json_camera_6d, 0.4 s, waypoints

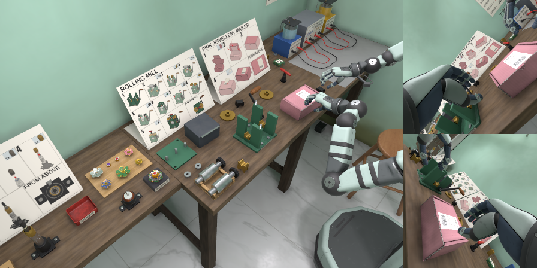R 583 -231 1390, -51 58 64, -86 -38 -34, 24, tips 12 21 104, 18 58 106, 3 58 105, -11 58 102. L 477 -120 1270, -29 32 90, 56 82 -11, 29, tips 13 -18 105, 18 -60 106, 3 -60 105, -11 -61 102. Base. Camera 996, -2 -69 -72
{"right": {"position": [0.583, -0.231, 1.390], "rotation": [-0.050, 0.720, -0.692, -0.860, -0.383, -0.337], "gripper": 0.024, "thumb": [0.012, 0.021, 0.104], "index": [0.018, 0.058, 0.106], "middle": [0.003, 0.058, 0.105], "ring": [-0.011, 0.058, 0.102]}, "left": {"position": [0.477, -0.120, 1.270], "rotation": [0.776, -0.474, 0.415, 0.560, 0.822, -0.108], "gripper": 0.029, "thumb": [0.013, -0.018, 0.105], "index": [0.018, -0.060, 0.106], "middle": [0.003, -0.060, 0.105], "ring": [-0.011, -0.061, 0.102]}, "base": [0.000, 0.000, 0.000]}

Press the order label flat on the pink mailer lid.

{"right": {"position": [0.611, -0.254, 1.385], "rotation": [-0.174, 0.713, -0.679, -0.861, -0.445, -0.246], "gripper": 0.024, "thumb": [0.012, 0.021, 0.104], "index": [0.018, 0.057, 0.105], "middle": [0.003, 0.058, 0.105], "ring": [-0.011, 0.058, 0.102]}, "left": {"position": [0.477, -0.120, 1.270], "rotation": [0.776, -0.476, 0.414, 0.561, 0.821, -0.107], "gripper": 0.029, "thumb": [0.013, -0.019, 0.105], "index": [0.018, -0.060, 0.106], "middle": [0.003, -0.060, 0.105], "ring": [-0.011, -0.061, 0.102]}, "base": [0.000, 0.000, 0.000]}
